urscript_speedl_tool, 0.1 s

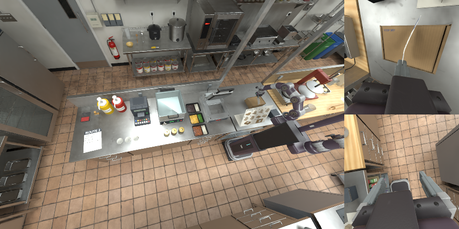R 1871 1186 299, 41 91 9, 20 1 -98, 94. L 1397 1366 1009, 45 89 5, -89 45 -8, 0. Base. Camera 1540, 6 90 44, 100 -6 0

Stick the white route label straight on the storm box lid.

speedl(in_tool([0.000, 0.000, 0.000, 0.00, 0.00, 0.00]), a=5) # right
rq_move(0) # right
speedl(in_tool([-0.090, -0.072, 0.010, -0.01, -0.14, -0.29]), a=5) # left
rq_move(254) # left
set_base([0.000, 0.000, 0.00])
